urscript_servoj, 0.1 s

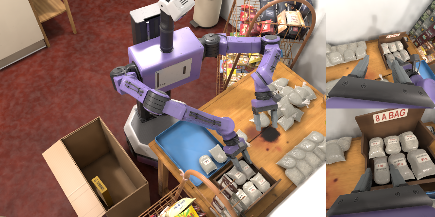R joints 118 -7 50 76 61 48 76, 651 98 799, 74 16 -65, 21 -98 0, 50. L joints 103 60 101 111 50 84 16, 592 206 980, 72 -18 -67, -25 -97 -1, 64. Torso joints 545. Base. Camera 988 -496 2178, -47 24 -85, 45 90 1
servoj([2.0605, -0.1226, 0.8691, 1.3230, 1.0668, 0.8390, 1.3308]) # right
rq_move(119) # right
servoj([1.8058, 1.0428, 1.7635, 1.9329, 0.8770, 1.4709, 0.2718]) # left
rq_move(82) # left
set_torso([0.545])
set_base([0.000, 0.000, 0.0000])

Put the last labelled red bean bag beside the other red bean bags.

servoj([2.0567, -0.1214, 0.8682, 1.3231, 1.0693, 0.8380, 1.3299]) # right
rq_move(118) # right
servoj([1.8054, 1.0414, 1.7634, 1.9307, 0.8775, 1.4707, 0.2713]) # left
set_base([0.000, 0.000, -0.0001])
